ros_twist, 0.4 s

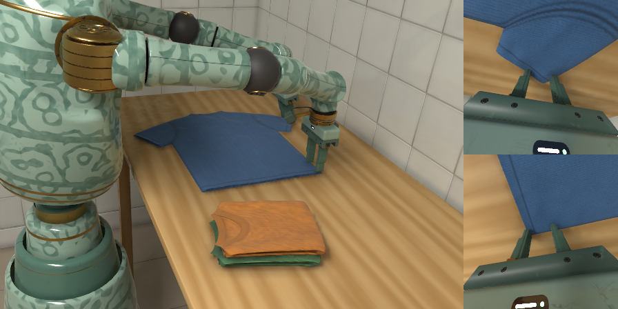R 639 -132 21, 0 0 -100, 0 100 0, 40. L 713 167 18, 29 0 -96, -1 100 0, 40. Base. Camera -13 -1089 632, 35 81 -47, 93 -36 7

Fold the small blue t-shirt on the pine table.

right_twist: {linear: {x: 0.002, y: -0.002, z: -0.005}, angular: {x: 0.00, y: -0.01, z: -0.02}}
right_gripper: {position: 0.040}
left_twist: {linear: {x: -0.002, y: 0.000, z: -0.005}, angular: {x: 0.00, y: 0.00, z: 0.00}}
left_gripper: {position: 0.040}
cmd_vel: {linear: {x: 0.000, y: 0.000}, angular: {z: 0.000}}
